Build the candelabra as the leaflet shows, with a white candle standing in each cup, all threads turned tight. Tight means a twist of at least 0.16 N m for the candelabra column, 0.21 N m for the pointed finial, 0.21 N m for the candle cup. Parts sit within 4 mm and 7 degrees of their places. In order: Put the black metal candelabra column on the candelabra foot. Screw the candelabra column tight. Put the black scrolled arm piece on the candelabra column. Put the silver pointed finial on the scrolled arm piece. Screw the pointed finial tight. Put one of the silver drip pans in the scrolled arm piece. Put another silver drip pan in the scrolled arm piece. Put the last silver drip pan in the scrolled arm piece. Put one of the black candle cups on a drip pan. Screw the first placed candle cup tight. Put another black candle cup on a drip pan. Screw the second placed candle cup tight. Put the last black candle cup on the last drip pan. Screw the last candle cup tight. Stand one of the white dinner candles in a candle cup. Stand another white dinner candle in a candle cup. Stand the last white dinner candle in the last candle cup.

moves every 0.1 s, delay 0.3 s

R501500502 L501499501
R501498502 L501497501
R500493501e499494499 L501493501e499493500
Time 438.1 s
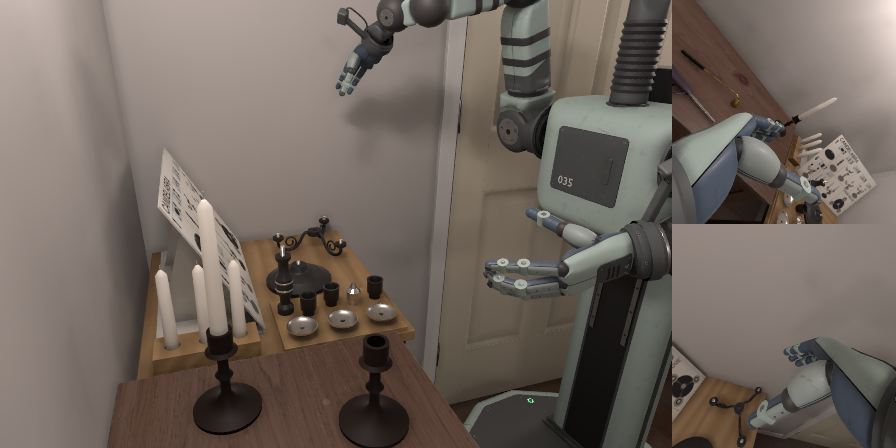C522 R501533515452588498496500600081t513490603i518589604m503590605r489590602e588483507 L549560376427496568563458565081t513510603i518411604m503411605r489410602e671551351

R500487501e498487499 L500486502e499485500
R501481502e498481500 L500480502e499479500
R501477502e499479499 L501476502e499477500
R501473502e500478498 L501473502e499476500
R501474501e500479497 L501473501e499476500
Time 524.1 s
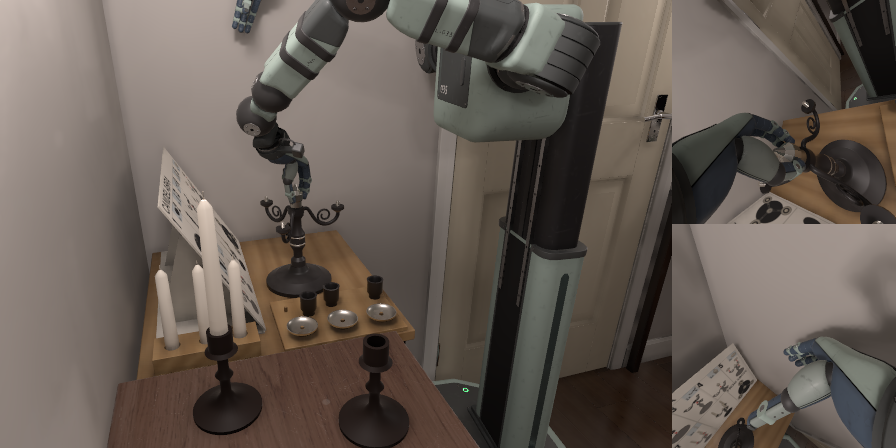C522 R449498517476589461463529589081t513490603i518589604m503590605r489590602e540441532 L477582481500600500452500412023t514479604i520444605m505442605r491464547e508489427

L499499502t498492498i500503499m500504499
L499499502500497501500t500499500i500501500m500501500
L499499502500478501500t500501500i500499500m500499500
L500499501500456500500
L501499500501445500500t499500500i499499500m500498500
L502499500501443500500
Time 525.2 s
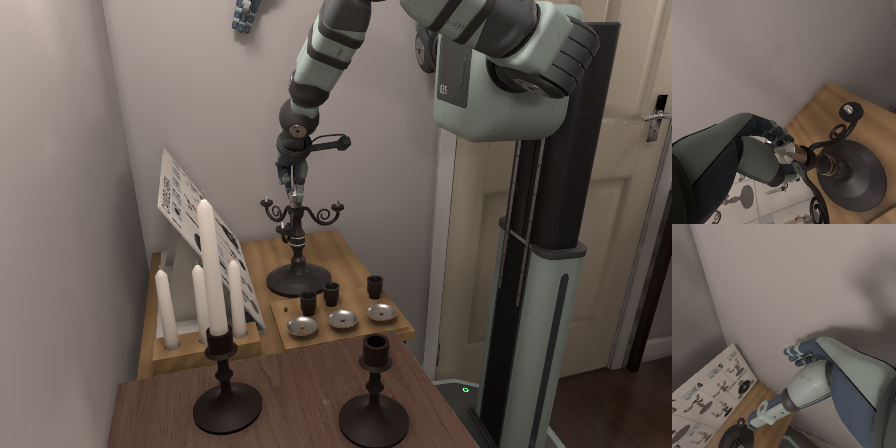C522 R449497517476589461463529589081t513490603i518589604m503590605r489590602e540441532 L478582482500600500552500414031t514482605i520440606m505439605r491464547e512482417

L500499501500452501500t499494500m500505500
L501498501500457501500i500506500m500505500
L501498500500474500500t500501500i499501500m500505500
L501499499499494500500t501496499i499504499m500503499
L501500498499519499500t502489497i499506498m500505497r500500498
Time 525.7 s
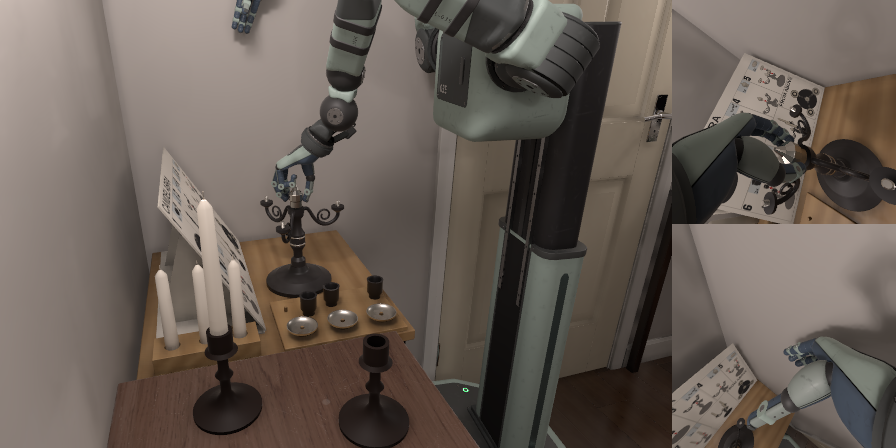C522 R449498517476589461463529589081t513490603i518589604m503590605r489590602e540441532 L477582482499600501599501485026t513480605i521443606m505441606r492466555e511479439

L502500497500537499500t502484496i499508498m500507497e500501453
L502500497501545500500t501485496i499507498r500500497
L501500498501547500500t499486497
L501500499500550500500i499508498r500500498
L500500499500554501500r500500498
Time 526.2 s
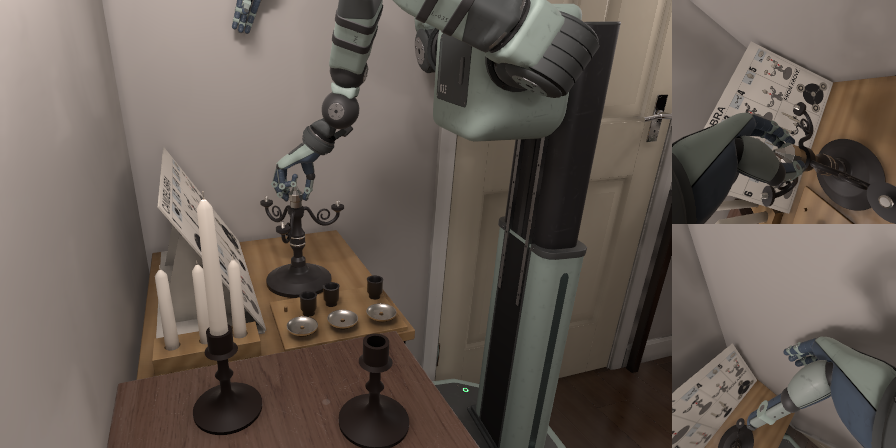C522 R449498517476589461463529588081t513490603i518589604m503590605r489590602e540441532 L477582482500600500594500466023t515479604i520445606m505442605r492466554e511480427

L500500499501556501500
L499500499501558500500t498486496r500500498
L499500499501559500500
L499499500500559500500r500500498
L499499500500552500500t498491498i499505499m500504499
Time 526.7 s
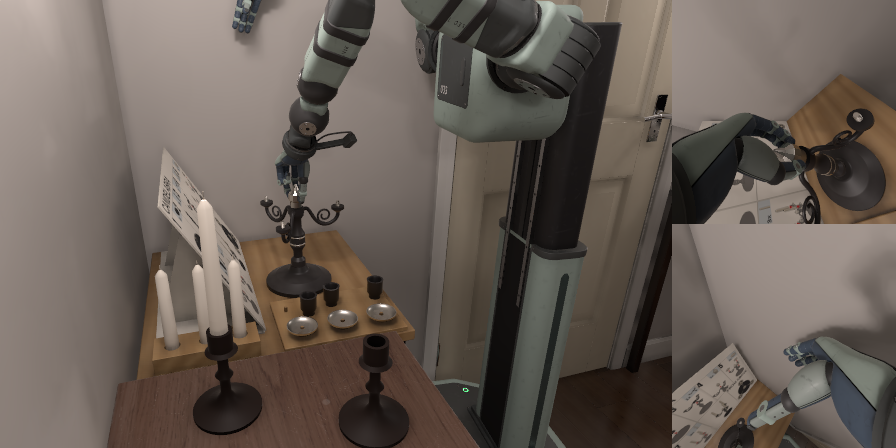C522 R449498517476589461463529589081t513490603i518589604m503590605r489590602e540441532 L477582482500600500529500404022t514479605i521445606m505442605r492466551e511484417

L500499501501531501500t500498500i500501500m500501500r500500501
L500499501501505501500t500501500i500499500m500499500
L500500501500474501500
L501500500500453500500t499500500i500499500m500499500e508492468
L502499499501444500500t499500500m500498500
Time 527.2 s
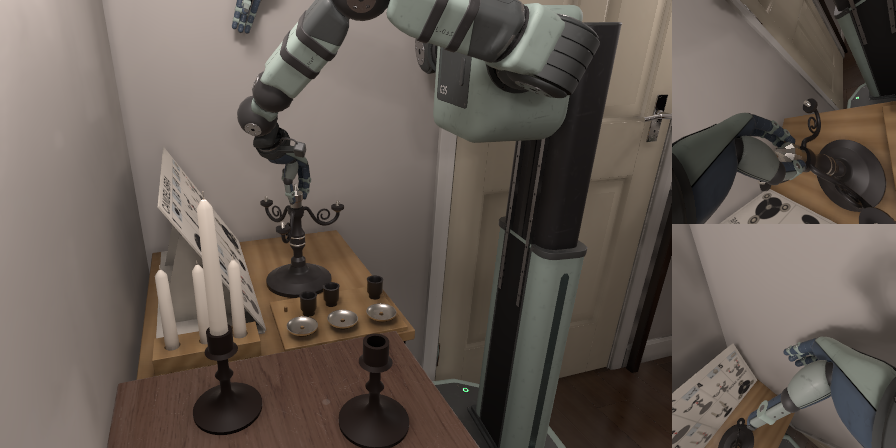C522 R449498517476589461463529589081t513490603i518589604m503590605r489590602e540441532 L477582482499600501453500412024t516480605i521444606m505442605r492466549e508488427

L501499500501443500500t500503500i500497500m500496500
L501499500500442500500t499504500i499494500m500496500r500500502
L500499500500443500500t499502500m500498500r500500504
L500499501500447500500
L500499502500450501500t499497500i500504500m500501500r500500503e496494535
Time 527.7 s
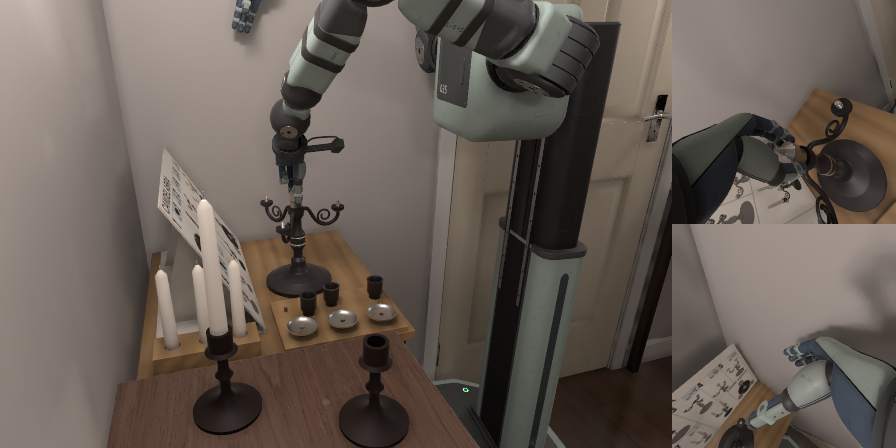C522 R449498516476589461463529589081t513490603i518589604m503590605r489590602e540441532 L477582482500600501536501407030t514483605i521441606m505439605r492466550e512483416

L500499501500452501500t499493500i500507500m500505500
L500499501500453500500i500507500m500505500
L500498500500460500500t500494500i500506500m500505500
L501499500500477500500t500497499i499504499m500501499
L501500499499499500500t501492498i499505498m500504498
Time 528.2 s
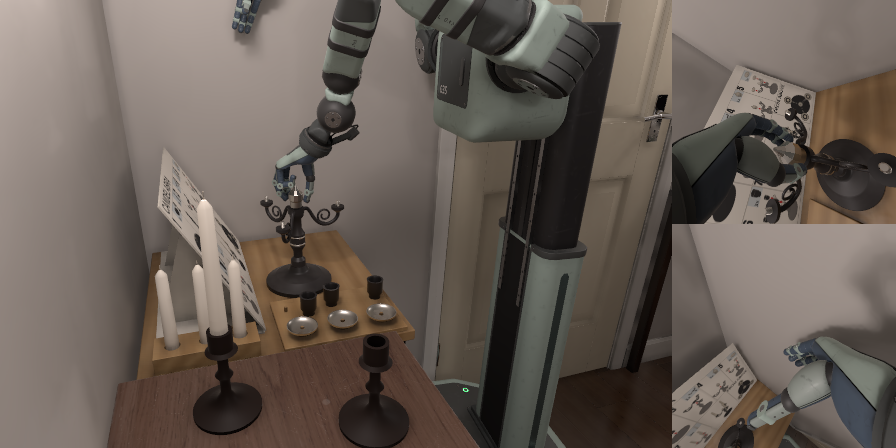C522 R449498517476589461463529589081t513490603i518589604m503590605r489590602e540441532 L477582482499600501596501472027t513480605i520442606m505440605r492466555e511480434

L501500498500523500500t502487496i499507497m500506497r500500497
L501499498500539500500t502484496i499508498m500507498
L501499498500546500500
L500499499500548500500r500500498
L500499499501550500500t500486496i498509498r500500498
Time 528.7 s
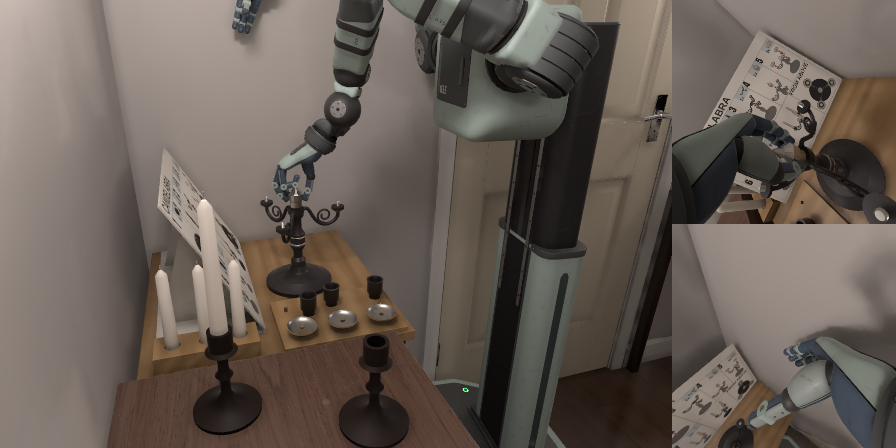C522 R449498517476589461463529588081t513490603i518589604m503590605r489590602e540441532 L477582482500600500598500479023t513478605i521444605m505441605r492466553e511480432

L500499500501554500500
L500499500501557501500t499486496r500500498e497514488
L500499500501559501500
L500499500501559500500r500500498
L500499500500558500500
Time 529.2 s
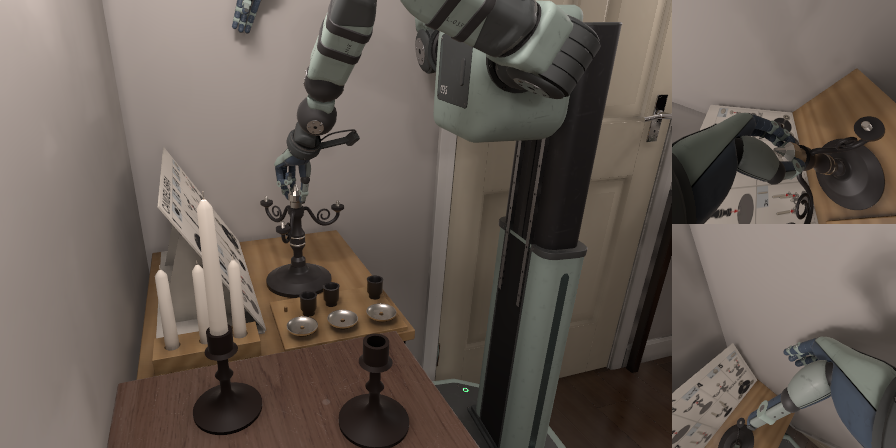C522 R449498517476589461463529589081t513490603i518589604m503590605r489590602e540441532 L477582482500600499545499411023t514479605i520444606m505442605r492466550e512484416

L500499501500548500500
L500499501500527500500t498485496r499499499
hold
hold
L501499500
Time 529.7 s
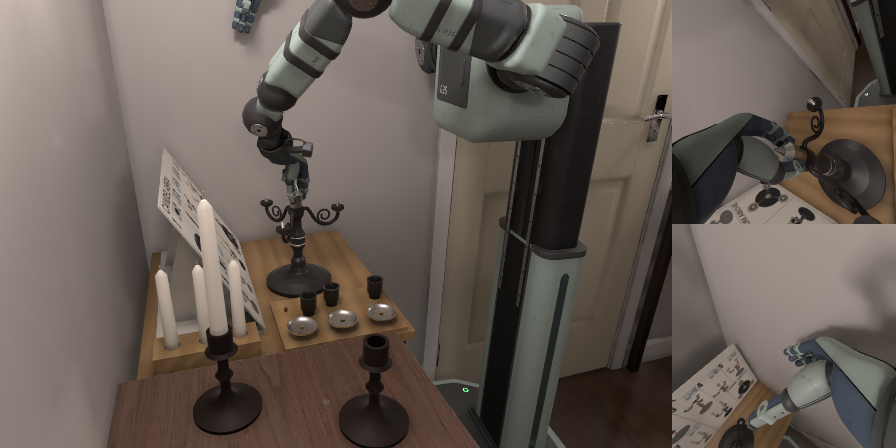C522 R449498517476589461463529589081t513490603i518589604m503590605r489590602e540441532 L477582482500600500455500411023t514479605i520444606m505442605r492466548e508489427

Li499508498r500499499
hold
hold
Lt498487496i499507498m500505498
L500499501501497501500t499494498i499503499m500502499
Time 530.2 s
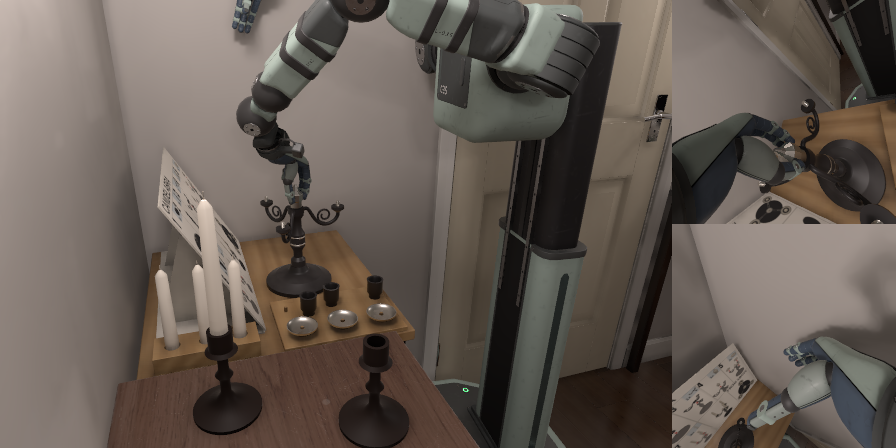C522 R449498517476589461463529589081t513490603i518589604m503590605r489590602e540441532 L477582482500600500452500412023t513479605i520444606m505442605r491464547e508489427

L500499501501478501500t500501500i499500500m500500501
L500499501500456500500i500499500m500499500
L500499500500444500500i500499500
L501499499501442500500t501500500i500499500m500499500
L502499500501442500500t500501500i500498500m500498500e507492488
L501499500500443500500t500504500i500494500m500495500r500501502
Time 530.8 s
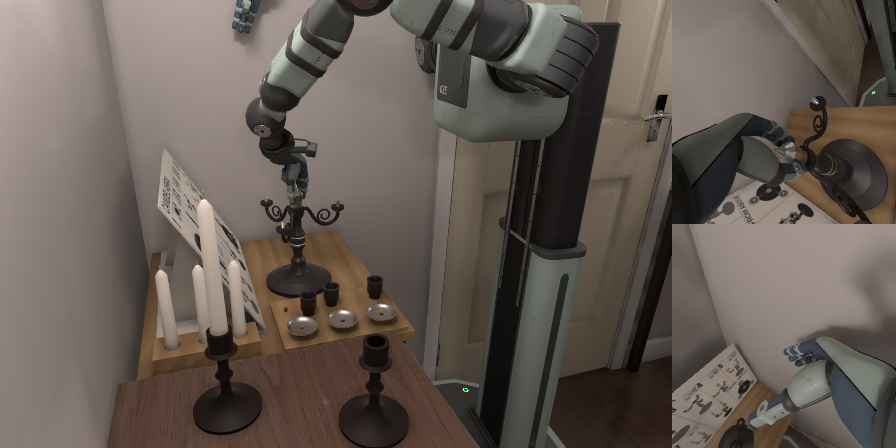C522 R449498517476589461463529589081t513490603i518589604m503590605r489590602e540441532 L477582482499600500481500402026t513481605i520443606m505441606r491464547e509487421

L500499500500446500500i499494499m500495500r500501504
L500499501500450500500t499499500i499500499m500499500r500502507e496493533
L501500501500452500500t499493500i500507500m500505500r500501507
L500499501500452501500i500505500
L500498501500457501500t500494500i500505500m500505500
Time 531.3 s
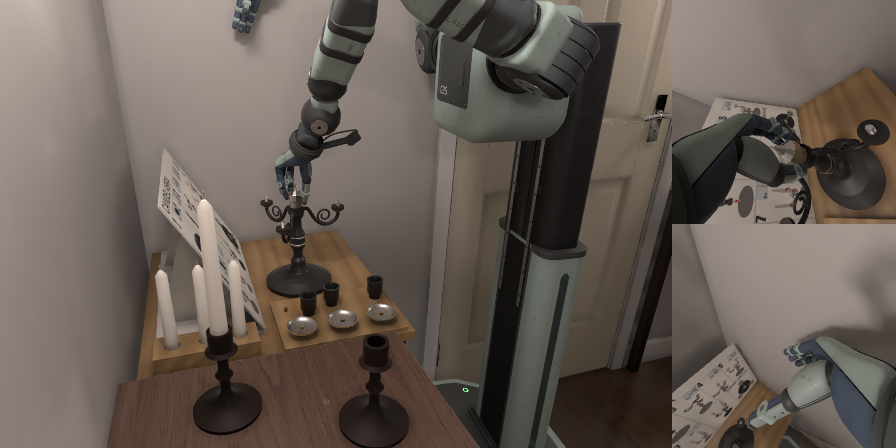C522 R449498517476589461463529589081t513490603i518589604m503590605r489590602e540441532 L477582481500600501579501439035t513484605i520437605m505436605r491465550e512480423

L501498500500473500500t501499500i500500499m500505500
L501499499499494500500t501496499i500503499m500502499
L501500498499519500500t502490497i499505499m500504498r500500499
L501501498500537499500t502485496i499507499m500506497r500500497
L501500498501545499500t501484496i499507499m500507498e501505444
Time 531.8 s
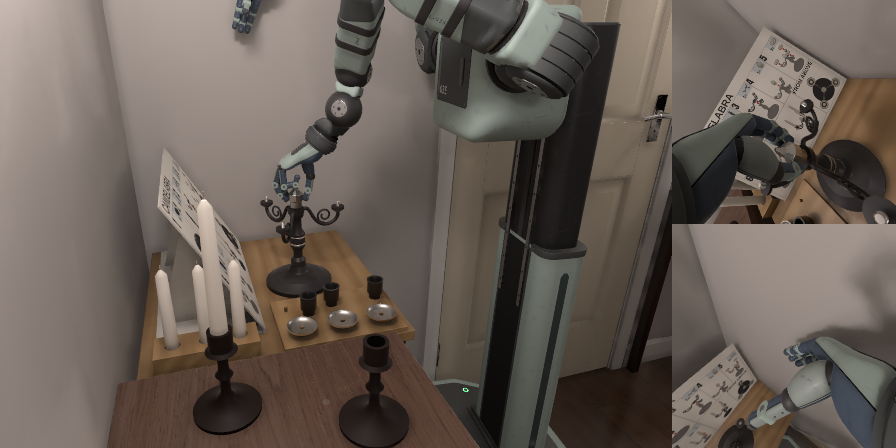C522 R449498517476589461463529589081t513490603i518589604m503590605r489590602e540441532 L477582482499600501600501500026t512480605i520442605m505441606r491466555e511480441

L501500499501548500500t500485496r500500498
L500500499500550501500r500500498
L500500500500553500500t499486496r500500498
L500500500501556500500
L500500500501558500500i499507498r500500498
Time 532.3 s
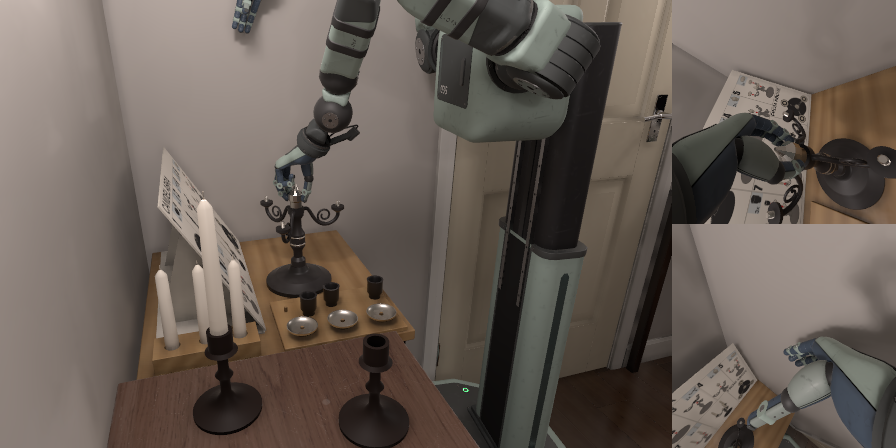C522 R449498517476589461463529589081t513490603i518589604m503590605r489590602e540441532 L477582482500600500583500444023t513478605i520443605m505442605r491466553e512481422

L500500500501559500500
L501500500500559500500t499485496r500499498
L501500500500552500500t499490498i499504499m500504499r500500499
L501499501500531500500t500498500i500501500m500501500r500500501
L501499501500505500500t500501500i500499500m500499500
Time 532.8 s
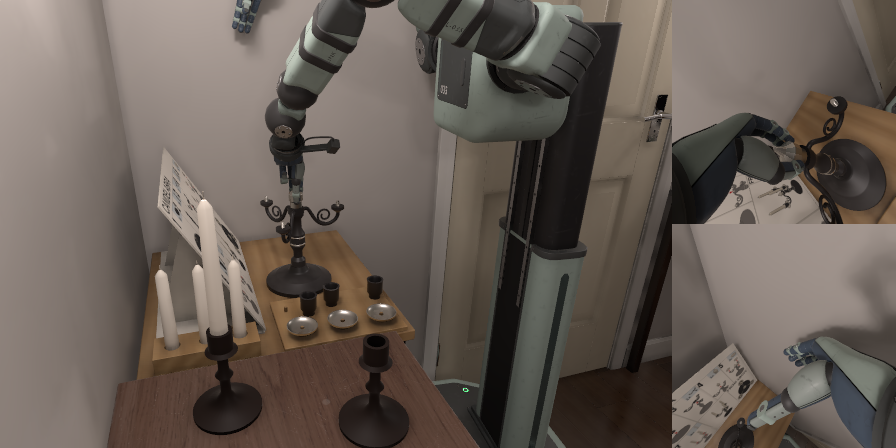C522 R449498517476589461463529589081t513490603i518589604m503590605r489590602e540441532 L477582481500600500488500401023t513478605i520443605m505442605r491466549e509487422

L501500500500475500500e504498479
L502500500500453500500t499500500i500499500m500499500
L502500499500443500500i500499500m500498500
L502499500500443500500t500503500i500496500m500496500
L501499500500443501500i500496500m500496500
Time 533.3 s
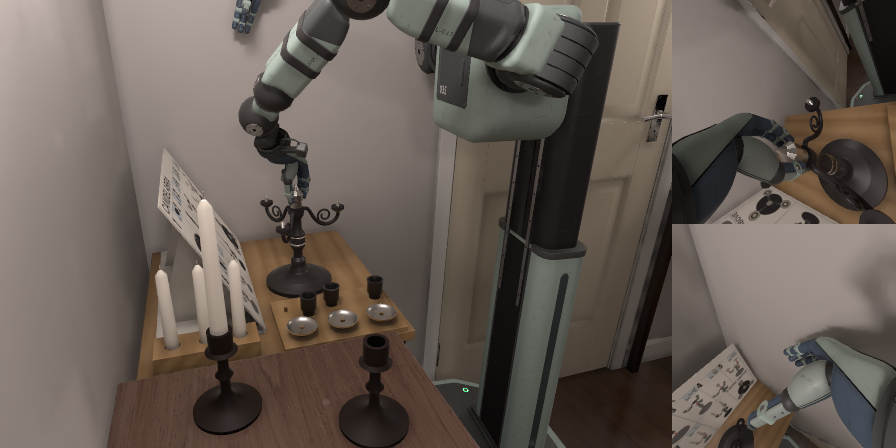C522 R449498517476589461463529589081t513490603i518589604m503590605r489590602e540441532 L477582482500600500476500403027t513481605i520442605m505441605r491465550e509487420

L500499501500443501500t500504500
L500499501500446501500m500499500r500501503
L499499501500450500500t500496500i499502500m500502500r500501505
L500499501500452500500t500492500i499505500m500505500e495497544
L500499501500452501500i500505500m500505500
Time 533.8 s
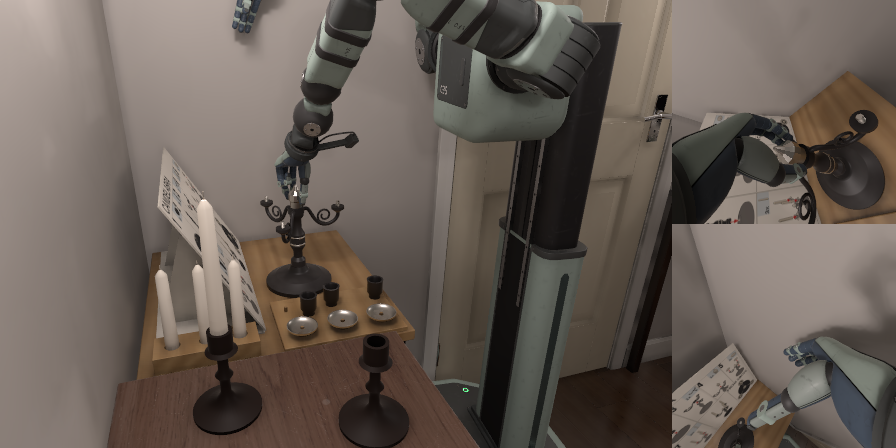C522 R449498517476589461463529589081t513490603i518589604m503590605r489590602e540441532 L478582481500600500570500429034t513484605i521437605m505437605r491465550e512481420

L501499501500460501500t500493500i500505500m500505500
L501499500500477501500t501496499i500502500m500501500
L501499499500499500500t502491497i499503499m500503498r500500499
L500500499500523499500t503486495i499506498m500506497r500500497
L500500498500539499500t503484495i499507498m500508497
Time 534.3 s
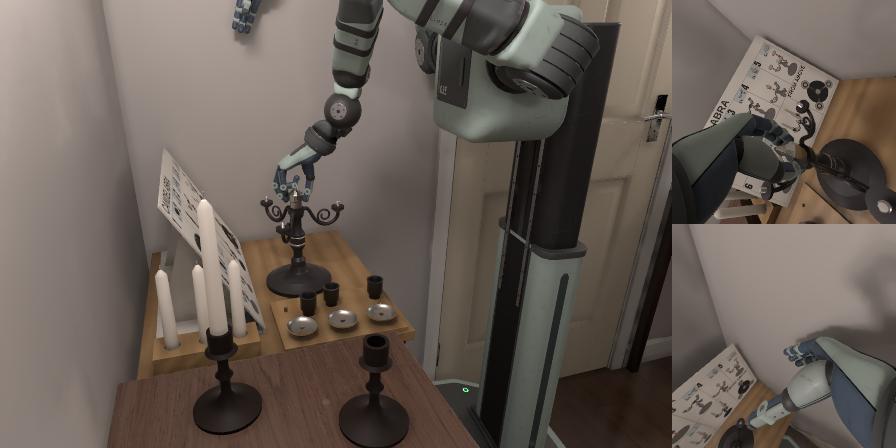C522 R449498517476589461463529589081t513490603i518589604m503590605r489590602e540441532 L477582482499600501600501498025t512479606i520442606m505441606r491466555e511481441

L501499499500546500500m500507498
L501499500501548501500t500485496r500500498
L500499500501551500500m500506498r500500498
L500499500501555500500r500500498
L500499500501557500500t499485496r500499498
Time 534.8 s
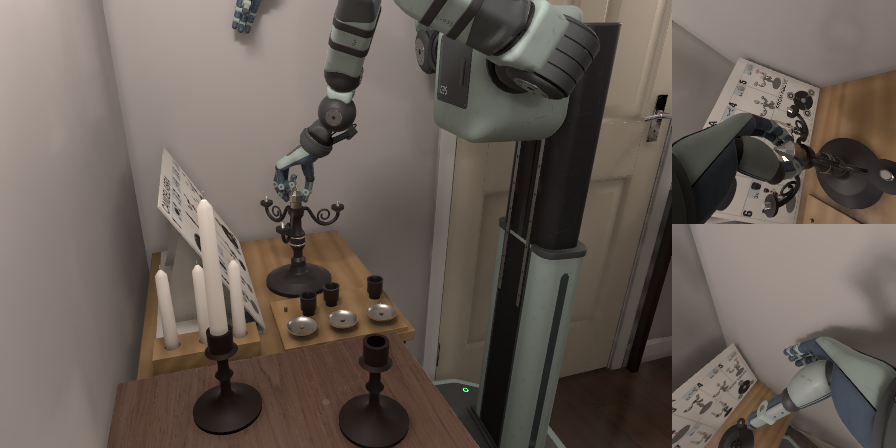C522 R449498516476589461463529589081t513490603i518589604m503590605r489590602e540441532 L477582482500600500586500448023t514477604i520442605m505442605r491466552e512481421

L501499501501558500500
L501499501501558500500r500499498
L501499501500559500500
L501499501500547500500
L501498501500526500500t498485496r500499499
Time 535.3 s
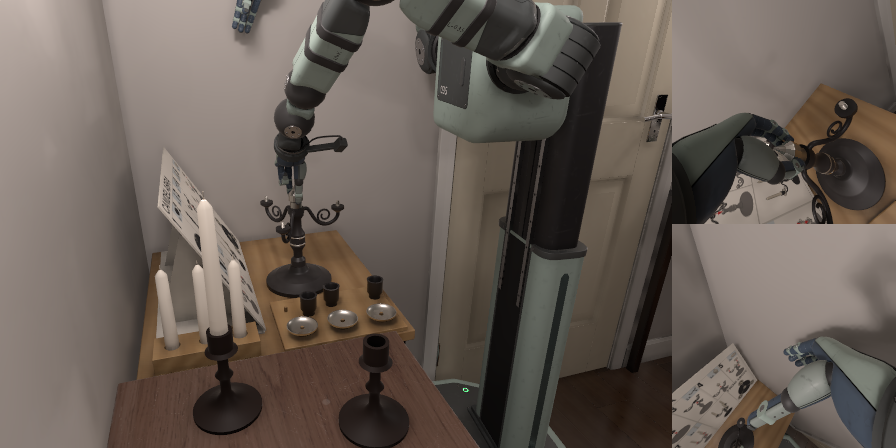C522 R449498517476589461463529589081t513490603i518589604m503590605r489590602e540441532 L477583481500600500515500401023t514478605i520442605m505442605r491466549e511485417

hold
L502499501
hold
Lt499492498i499504499m500503499
Lt500499500i500501500m500501500
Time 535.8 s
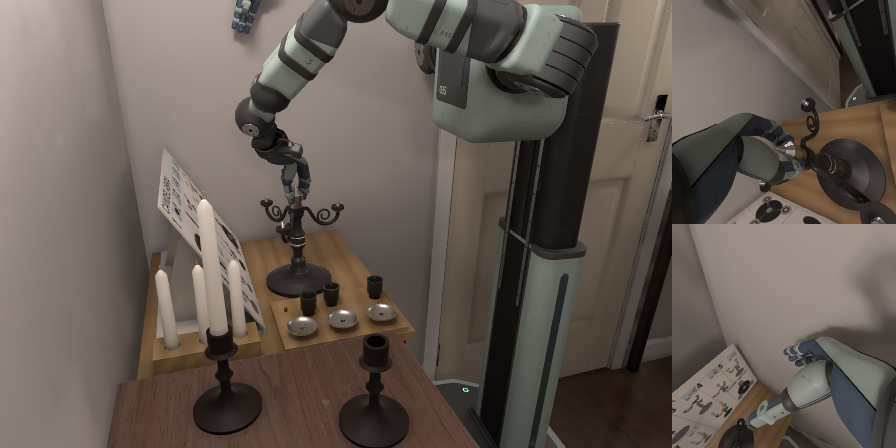C522 R449498517476589461463529589081t513490603i518589604m503590605r489590602e540441532 L477583481500600500452500412023t513478605i520442605m505442605r491464547e508489427

L501498501501490501500t501500500i500499500m500499500
L501499500501468501500t501500500e505495475
L502500499500451500500t500500499i500498500m500498500
L503499499500443499500i500498500m500498500e510492469
L502499500500442500500t500503500i500496500m500496500
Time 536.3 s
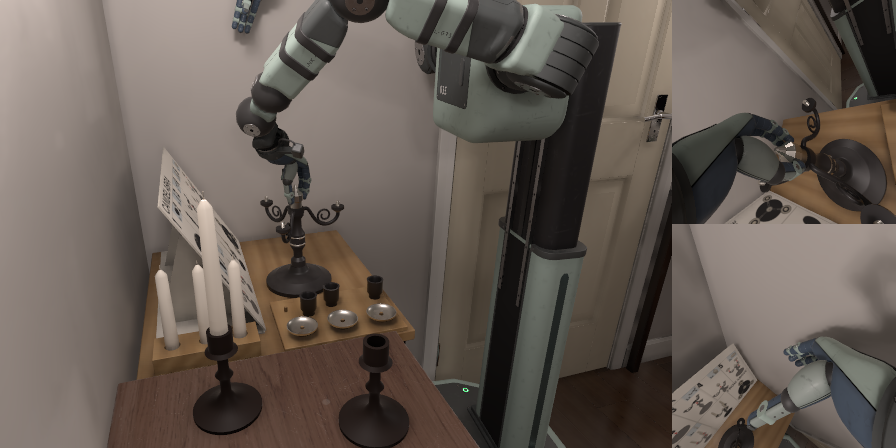C522 R449498517476589461463529589081t513490603i518589604m503590605r489590602e540441532 L477582482499600501456500410026t514480605i520442605m505441605r491464547e508489426

L501499500500442500500i500498500m500498500
L500499501500445500500t500504500r500501502
L499499501500448501500t500502500r500502505
L500500501500450501500t499497500i500502500m500501500r500502508e495494537
L500499501500452500500t499494500i500505500m500504500
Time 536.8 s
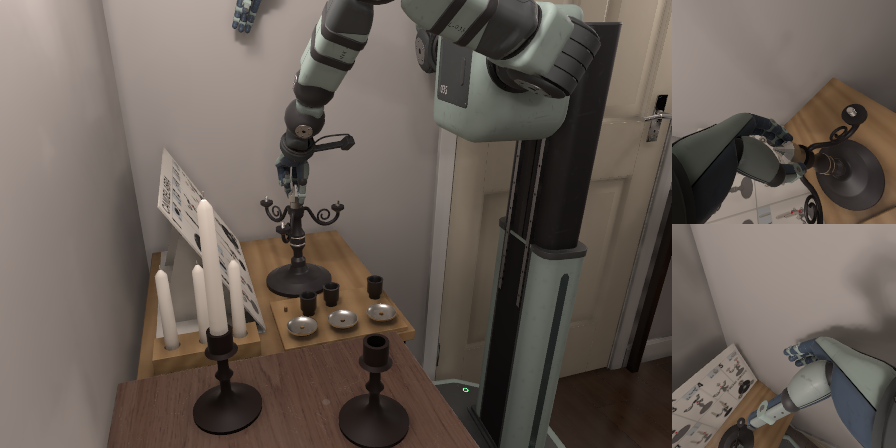C522 R449498516476589461463529589081t513490603i518589604m503590605r489590602e540441532 L478582481500600501558500419033t513483605i520438605m505437605r491464547e512483416

L501499501500453500500i500505500m500504500
L500498500500463501500t500495500i500505500m500504500
L501499500499480500500t500499500i500501500m500499500
L501500498499504500500t501494498i499503499m500502499r500500499
L501500498500527500500t502489497i499505498m500505498r500500497
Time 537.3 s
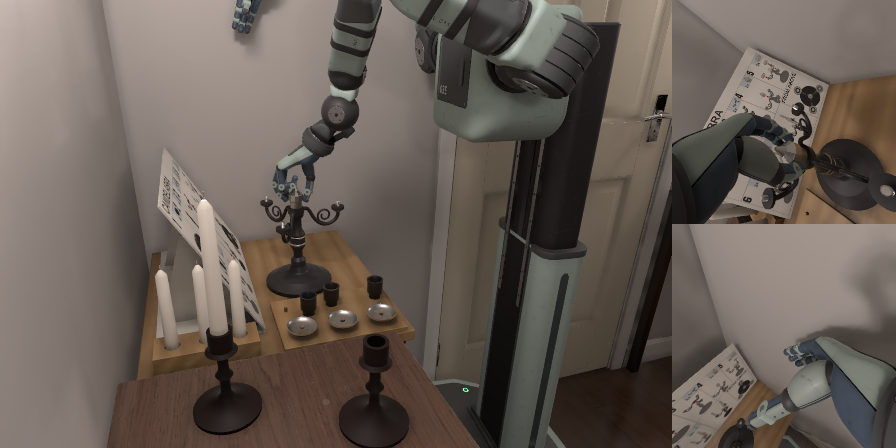C522 R449498517476589461463529589081t513490603i518589604m503590605r489590602e540441532 L477582482500600501600500490026t512479605i520441606m505440605r491466555e511481439

L501500497501541500500t502488496i499506498m500506498
L500500498501547500500t500487497i499506499m500506499r500500498e503506445
L500499499500549500500i499507499r500500498
L500499499500551500500r500500498
L500500500500555500500m500506498r500500498
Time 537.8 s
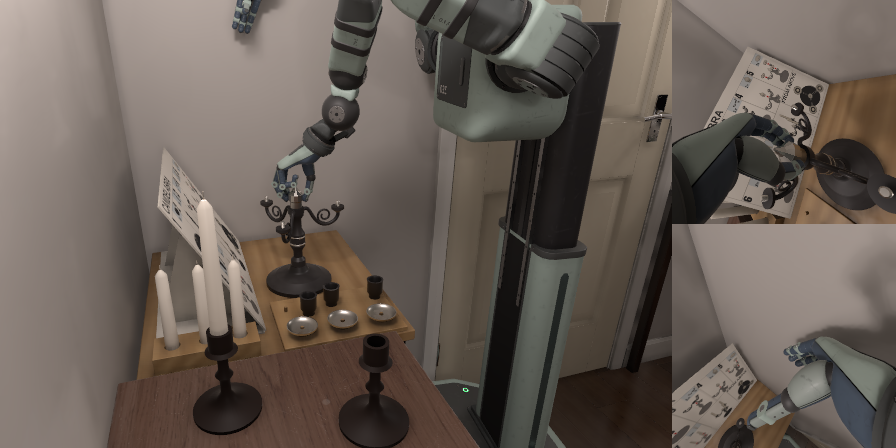C522 R449498517476589461463529589081t513490603i518589604m503590605r489590602e540441532 L477582482500600500595500468023t514478604i520442605m505441604r491466553e511480430

L500500500501558500500t498487496r500500498
L500500500501559500500
L500499500501558500500r500499498
L500499500501558500500t498487496i499506498m500505498
L501499500501545500500t499494498i500503499m500502499
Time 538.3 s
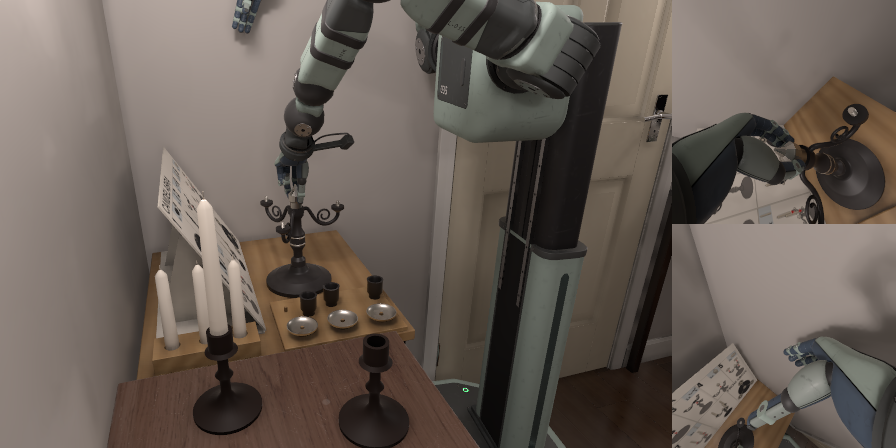C522 R449498517476589461463529589081t513490603i518589604m503590605r489590602e540441532 L477582482500600500521500402023t514478604i520443605m505442605r491466550e511485417

L501499501500522501500t500501500i500500501m500501500r500501501
L501499501500492501500i500499500m500499500e501501491
L501499500500465501500
L502499499501448500500t499500500i500499500m500498500
L502499499501443500500i500498500m500498500
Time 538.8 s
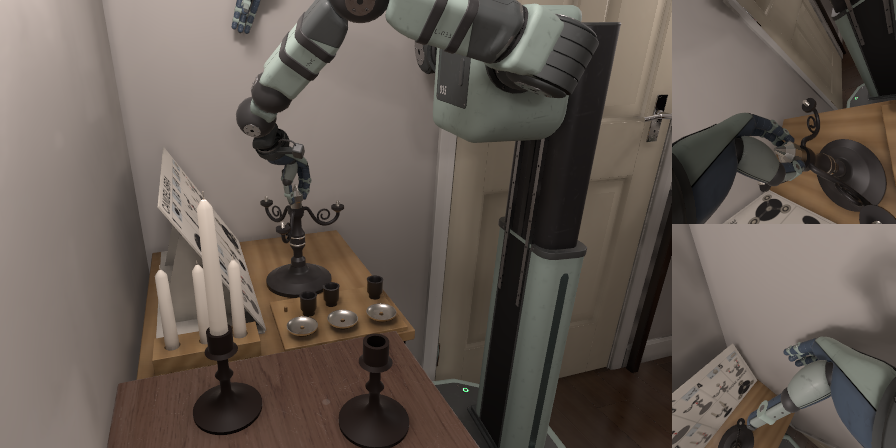C522 R449498517476589461463529589081t513490603i518589604m503590605r489590602e540441532 L477583482499600500454500411025t514480604i521442606m505442605r491466549e508489425

L501499500500442500500t500503500i500496500m500497500
L500500501500442500500i500497500m500497500
L500500501500445500500
L500499501500448500500i500499500m500499500r500500502e495497522
L500499501500451500500t499497500i499504500m500502501r500500506
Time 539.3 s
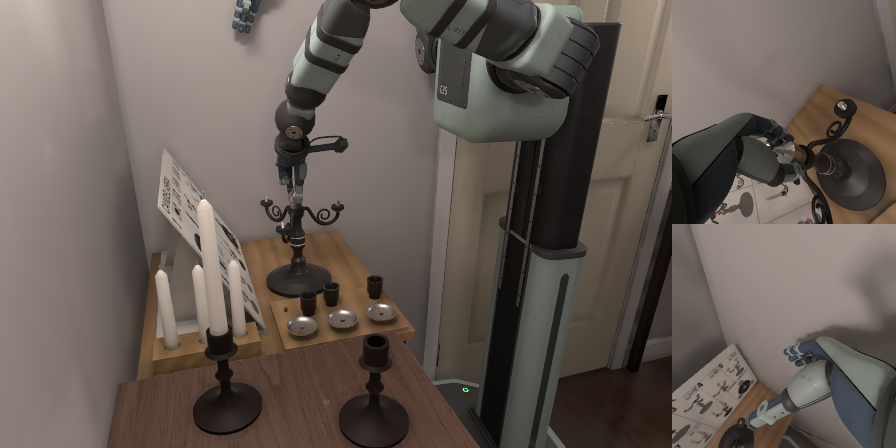C522 R449498516476589461463529589081t513490603i518589604m503590605r489590602e540441532 L477582481500600500544500410031t513482604i520439606m505438605r491467549e512484415

L500499500500452501500t499495500i499506500m500504501
L500499500500453501500i500506500m500505500
L501498501500466501500t500496500i500501500m500506500e497505540
L501499500499485500500t500501500m500506500
L501500498499510499500t501497499i499504499m500502499
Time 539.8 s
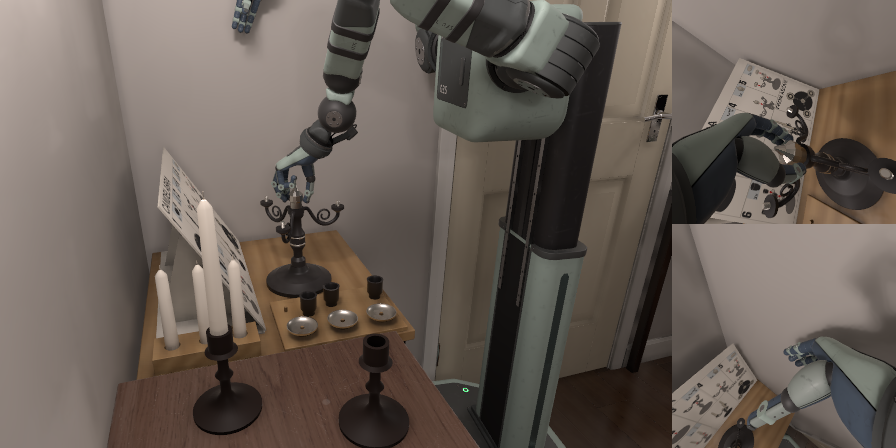C522 R449498517476589461463529589081t513490603i518589604m503590605r489590602e540441532 L477583482500600501596500471029t513481604i520440606m505439606r491467554e510482428

L501500498500531499500t501491498i499507499m500504498r500499498
L502500498501543500500t501487497i499508498m500505497r501500497
L502500499501547501500t500488497e507498456
L501500499500549500500t500487497i499508498m500505498r500500498
L501499499500552500500t500487497i499509498m500506498r500500498
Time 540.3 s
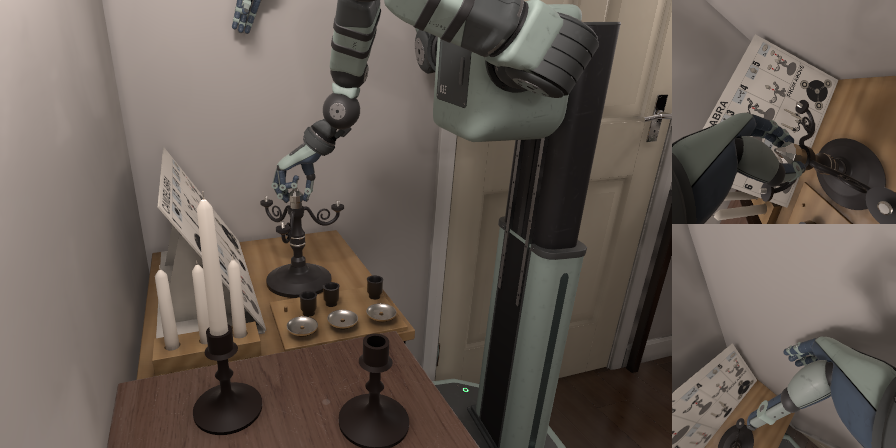C522 R449498517476589461463529589081t513490603i518589604m503590605r489590602e540441532 L477582482500600500596500472024t513479604i520443606m505442605r491466554e510482426

L501499500501556500500r500500498
L500499500501558500500r500500498
L500499500501558500500t500488497i499507498r500500498
L501499500501557501500t499486496i499508498r500500498
L501499500500556501500r500499498
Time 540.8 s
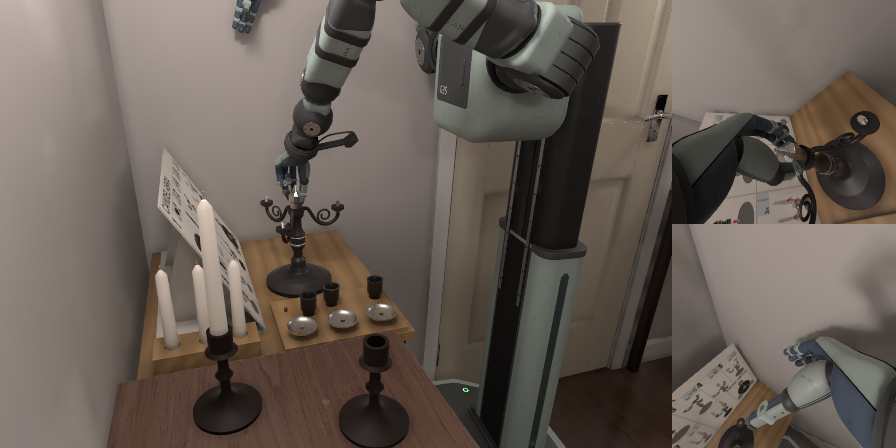C522 R449498517476589461463529589081t513490603i518589604m503590605r489590602e540441532 L477582482500600500536500407023t513479604i520443606m505442605r492466551e511485416

L501499500500539500500
L501499500500517500500
hold
Lr500499499
Lt499489497i499507498m500505498
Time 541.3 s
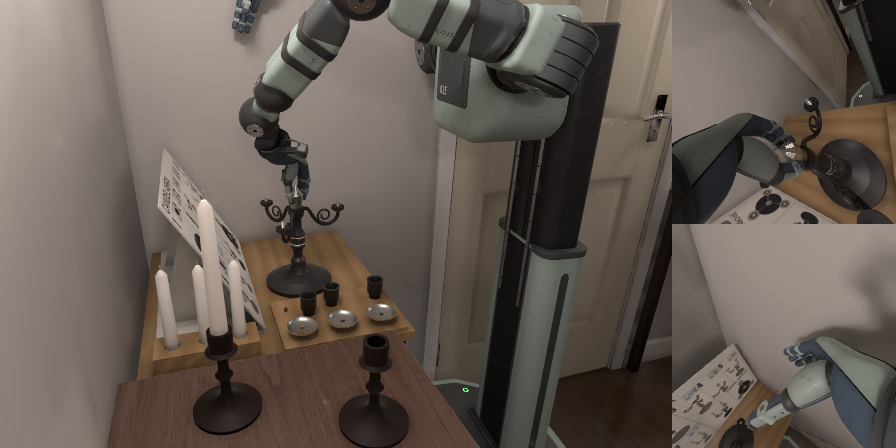C522 R449498517476589461463529589081t513490603i518589604m503590605r489590602e540441532 L477583482500600500453500412023t513479604i520443606m505442605r492465548e508489427

L501499501500500500500t500495499i499503499m500502499
L501499501500499500500t501500500i500499500m500500499r500501501
L501499500500482500500t500501500m500499500
L501500500500459500500i500499500
L502500499500446500500t500500499i500499500m500498501
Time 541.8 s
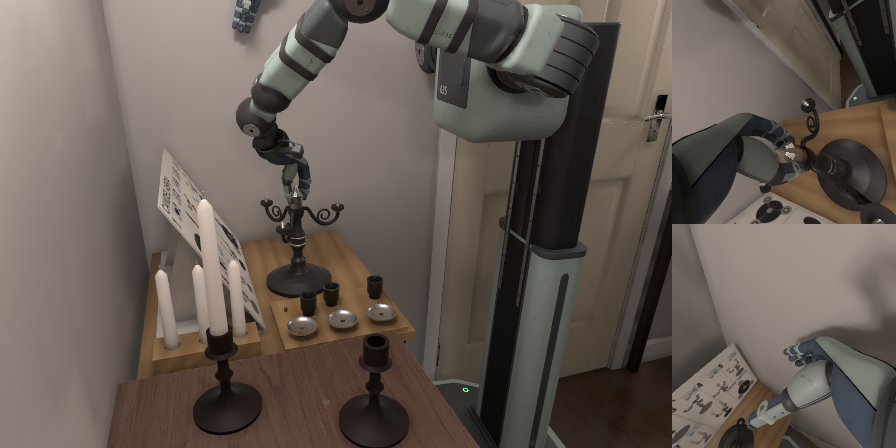C522 R449498517476589461463529589081t513490603i518589604m503590605r489590602e540441532 L477583482500600501452500412024t513479604i520443606m505442605r492464547e508489427

L502499499500443500500t500501500i500498500m500497500e510492473
L502499500500443501500t501504500i500496500m500496500
L501499500500442501500t500503500
L500499501500445500500t500502500i500497500m500499500r500500502
L499499501500449500500r500501504
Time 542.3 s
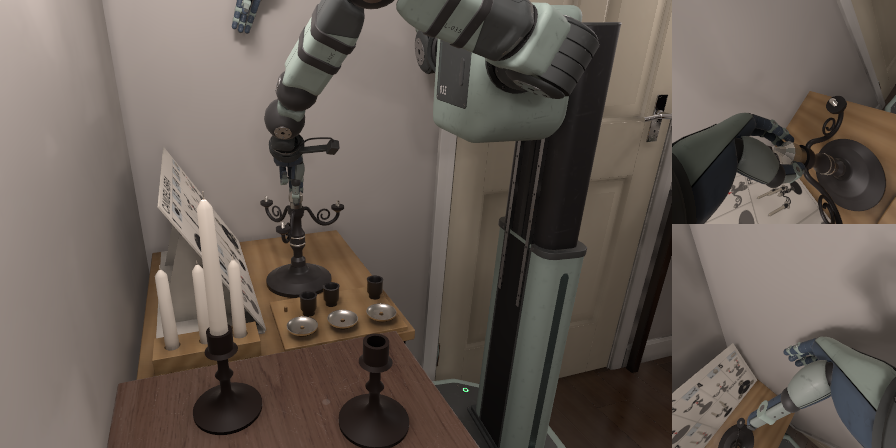C522 R449498517476589461463529589081t513490603i518589604m503590605r489590602e540441532 L477583481500600500529500404029t513481604i521440606m505439605r492465548e512484415

L499499501500451501500t500497500i499505499m500503500r500501507e494495541
L500499501500453501500t500495500i499507499m500505500
L501499501500455501500i500506500
L501499500500470500500t500496500i500499500m500505500
L501499500500489500500t500501500i499500500m501500500
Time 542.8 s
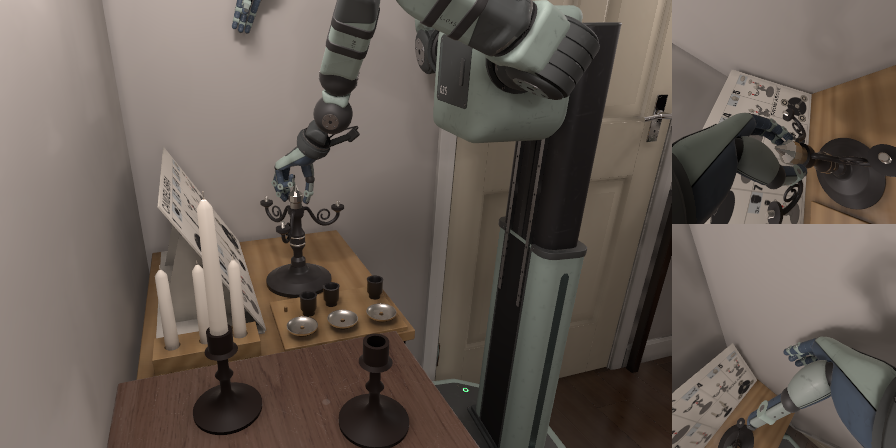C522 R449498517476589461463529589081t513490603i518589604m503590605r489590602e540441532 L477582481500600501594500466031t513483604i520440605m505439605r492467554e511481431

L501500498500514500500t500496499i499503499m500503499r500500499
L501501498500534500500t501491498i499505499m500505498r500500497
L502500498500544500500t500492498i500504499m500504498
L501500498500548500500t500492498i500504499m500504499r500500497
L501500499500549500500t499491498i500505499e504510456
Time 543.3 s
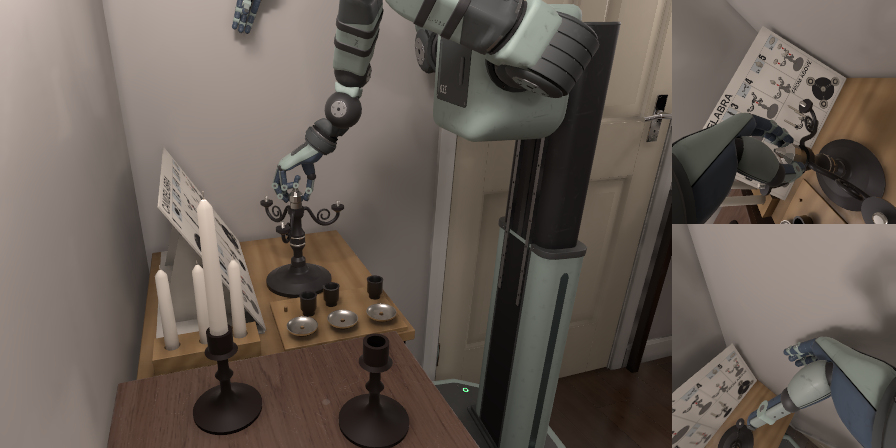C522 R449498517476589461463529588081t513490603i518589604m503590605r489590602e540441532 L477583482500600500599500485025t513480604i519442605m505441605r492466555e511480433

L501499499501553500500t499490498i499506499m500505499r500500498
L501499499501556500500t499488497i499507498m500506498r500500498
L501500500501559500500r500500498
L501500500500559500500t499488497i499508498m500507498r500500498
L501499500500558500500r500499498
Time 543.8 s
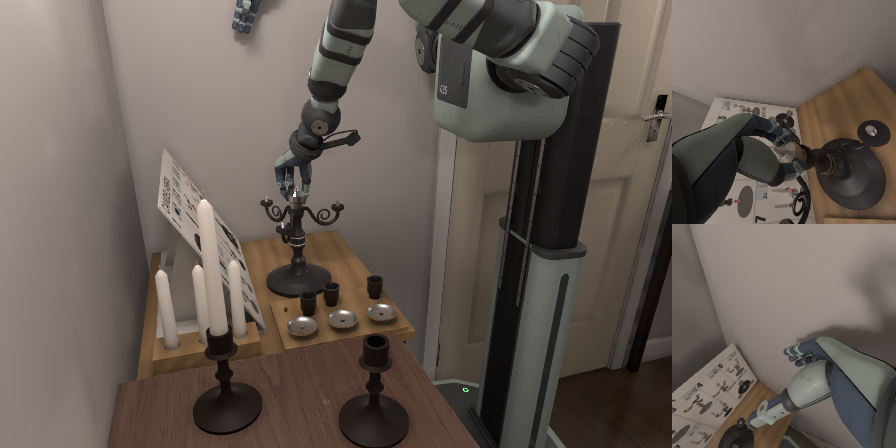C522 R449498517476589461463529589081t513490603i518589604m503590605r489590602e540441532 L477583482500600500552500415024t514478604i520442605m505442605r492466551e512484415

L501499500500554500500
L501499500501535500500
hold
L501499500500502500500t498487497r500499499
hold
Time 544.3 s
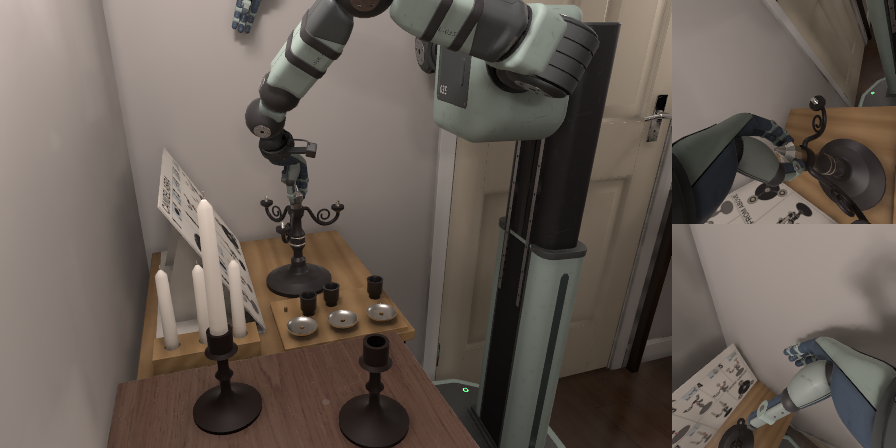C522 R449498517476589461463529589081t513490603i518589604m503590605r489590602e540441532 L477583482500600500463500407023t514479604i520443605m505442605r492466548e508488425

L501499500
Lt499490498i500505499m500505499
Lt500497500i500502500m500502500
L501500500501496501500t501500500i500499500m500499500
L501500500501477501500t500501500
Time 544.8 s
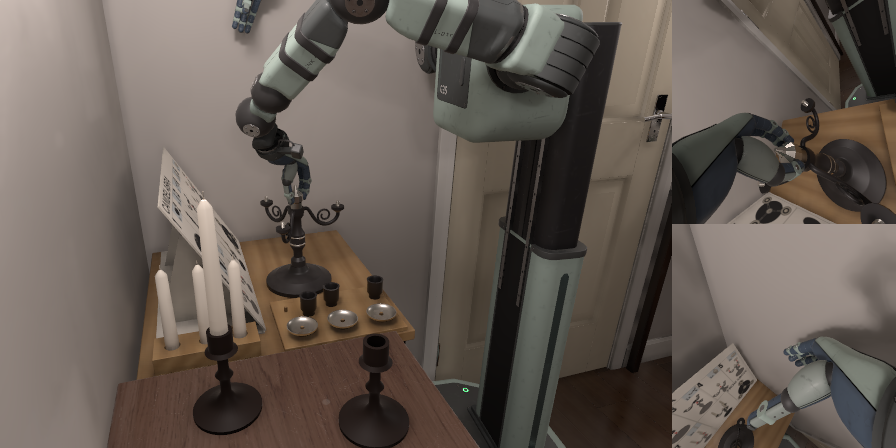C522 R449498517476589461463529589081t513490603i518589604m503590605r489590602e540441532 L477583482500600500452500412024t513479604i520443605m505442605r492464547e507490427

L501500500500456500500i500499500e508493469
L502500499500445499500t500500499i500499500m500499500
L503499499500443500500t500502500i500497500m500497500
L502499500500443500500t500503500m500497500
L500499500500443500500t500502500m500498500
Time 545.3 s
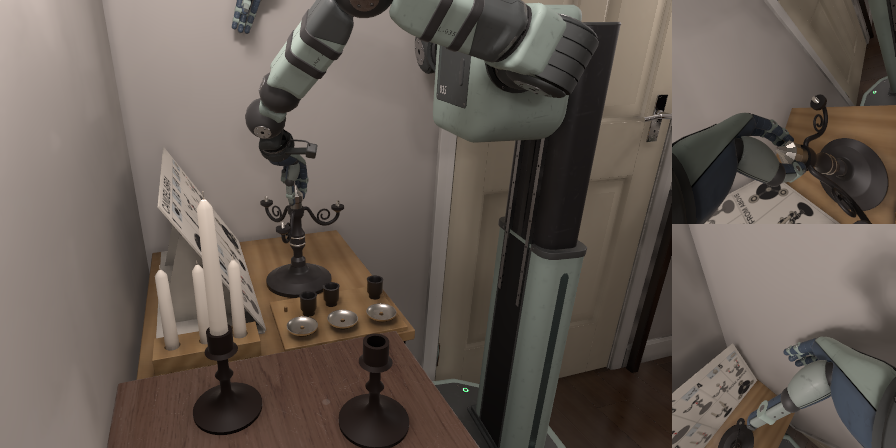C522 R449498517476589461463529589081t513490603i518589604m503590605r489590602e540441532 L477583482500600500492500400027t513481605i520441605m505441605r492464547e510487417

L499499501500446501500e498493518
L500499501500449501500t500499500m500501500r500501502
L500499501500451500500t500496500i500504500m500504500r500502508
L500499501500453500500t500495500m500506500
L500499501500457501500i500505500m500506500
